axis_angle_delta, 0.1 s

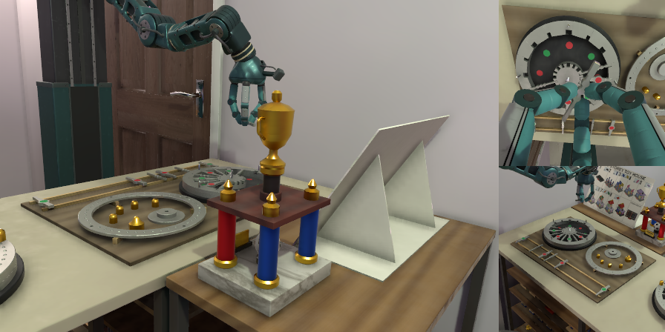R 651 6 223, -1 0 -100, -47 -88 0, 9, tips 0 -14 153, 10 6 153, -11 6 152. Base. Camera 1260 -828 353, -56 79 -24, 81 59 5

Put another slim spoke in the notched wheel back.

position: 0.2 0.0 -1.5; rotation: -0.23 -0.88 -0.41 0.7; gripper: 0.0; thumb: 0.0 0.4 -0.2; index: -0.4 -0.2 -0.2; middle: 0.2 -0.1 -0.1
base: 0.0 0.0 0.0
